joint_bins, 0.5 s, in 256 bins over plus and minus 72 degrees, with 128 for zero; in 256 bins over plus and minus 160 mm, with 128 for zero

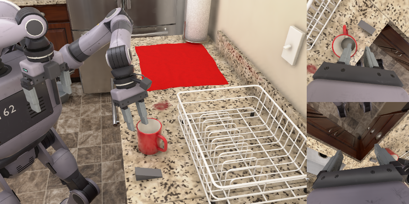R joints 147 3 -106 73 -33 98 -114, 342 7 245, 0 0 -100, 0 100 0, 94. L joints -47 146 63 94 -68 71 36, 510 164 127, 36 -10 -93, -31 -95 -1, 38. Torso joints 281. Camera 931 -332 678, -48 65 -59, 81 58 0

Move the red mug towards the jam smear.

128 128 128 128 128 128 128 255 127 128 128 128 127 128 129 104 128
